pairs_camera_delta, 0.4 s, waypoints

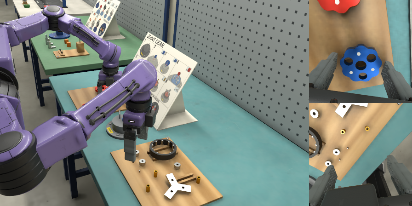R -50 118 814, -6 88 48, -28 45 -85, 94. L -190 -21 1273, -5 88 48, 100 3 6, 81. Base. Camera 1490, 6 -87 -48

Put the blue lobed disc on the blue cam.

R: position x=+0 y=+0 z=+0 | L: position x=+0 y=+0 z=+0 rotation rx=+0.5 ry=+0.0 rz=+0.1 grip=-18 | base forward=+0 left=+0 turn_left=+0.0
